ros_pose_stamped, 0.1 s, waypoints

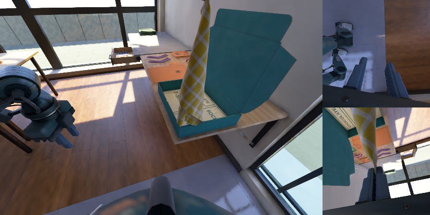R 509 -109 1351, 74 7 -67, -10 100 0, 2. L 347 292 998, 5 0 -100, 100 0 5, 34. Base. Head 0 41. Camera 113 0 1339, 75 0 -66, 0 -100 0
right_pose: {position: {x: 0.5086, y: -0.1093, z: 1.3511}, orientation: {x: -0.045, y: 0.912, z: 0.019, w: 0.408}}
right_gripper: {position: 0.0024}
left_pose: {position: {x: 0.3466, y: 0.2922, z: 0.9983}, orientation: {x: 0.706, y: 0.707, z: 0.017, w: 0.017}}
left_gripper: {position: 0.0339}
base: {forward: 0.0000, left: 0.0000, turn_left: 0.000}
head: {pan: -0.001, tilt: 0.722}

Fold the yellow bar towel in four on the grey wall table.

right_pose: {position: {x: 0.5087, y: -0.1089, z: 1.3507}, orientation: {x: -0.047, y: 0.914, z: 0.021, w: 0.402}}
right_gripper: {position: 0.0031}
left_pose: {position: {x: 0.3465, y: 0.2918, z: 0.9977}, orientation: {x: 0.706, y: 0.708, z: 0.018, w: 0.022}}
base: {forward: 0.0297, left: 0.0659, turn_left: 0.054}
head: {pan: -0.001, tilt: 0.735}
